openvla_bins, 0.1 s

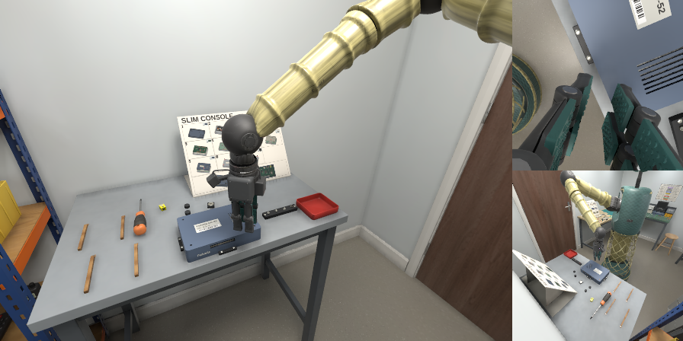R -27 128 600, 0 87 49, 23 -47 85, 23. Base. Camera 472, 1 -90 -44

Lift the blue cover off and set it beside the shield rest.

125 130 124 142 100 115 52 128 128 128
